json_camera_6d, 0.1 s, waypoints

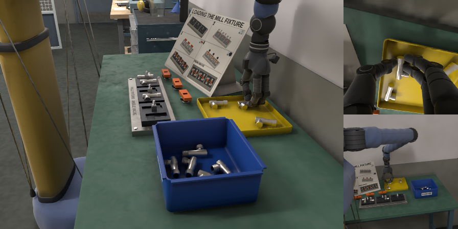R 280 -51 1003, 0 88 48, 30 46 -84, 13, tips 0 -19 176, 15 17 178, -15 16 178. Base. Camera 456, 0 -88 -47
{"arm": {"position": [0.280, -0.051, 1.003], "rotation": [0.955, -0.139, 0.262, 0.296, 0.458, -0.838], "gripper": 0.013, "thumb": [0.000, -0.019, 0.176], "index": [0.015, 0.017, 0.178], "middle": [-0.015, 0.016, 0.178]}, "base": [0.000, 0.000, 0.000]}

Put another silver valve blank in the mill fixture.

{"arm": {"position": [0.280, -0.067, 0.994], "rotation": [0.955, -0.139, 0.262, 0.296, 0.458, -0.838], "gripper": 0.000, "thumb": [0.000, 0.003, 0.165], "index": [0.015, -0.002, 0.170], "middle": [-0.015, -0.002, 0.170]}, "base": [0.000, 0.000, 0.001]}
